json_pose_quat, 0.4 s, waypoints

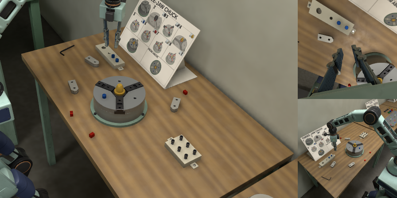R 604 124 164, -1 0 -100, 71 -71 -1, 30. Base. Camera -74 -1066 1049, 46 60 -66, 83 -55 8
{"arm": {"position": [0.604, 0.124, 0.164], "rotation": [0.002, -0.924, -0.383, 0.003], "gripper": 0.030}, "base": [0.000, 0.000, 0.000]}

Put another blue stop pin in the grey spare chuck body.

{"arm": {"position": [0.651, 0.189, 0.102], "rotation": [0.002, -0.924, -0.383, -0.002]}}
